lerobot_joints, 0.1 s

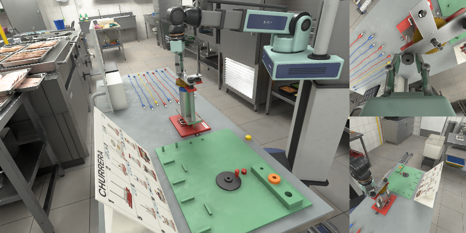R joints -29 100 78 78 0 -100 -149, 580 296 268, 0 0 -100, 2 100 0, 39. Torso joints 703. Base. Camera 372 1265 568, 22 -84 -49, -97 -20 -9
{"j1.pos": -29.2, "j2.pos": 99.6, "j3.pos": 78.0, "j4.pos": 78.0, "j5.pos": 0.1, "j6.pos": -99.6, "j7.pos": -149.4, "grip.pos": 40, "t1.pos": 702.8, "forward.pos": 0.0, "left.pos": 0.0, "turn_left.pos": 0.0}

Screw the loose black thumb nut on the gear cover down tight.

{"j1.pos": -29.2, "j2.pos": 99.6, "j3.pos": 77.9, "j4.pos": 77.9, "j5.pos": 0.1, "j6.pos": -99.6, "j7.pos": -150.8, "grip.pos": 41, "t1.pos": 702.8, "forward.pos": 0.0, "left.pos": 0.0, "turn_left.pos": 0.0}
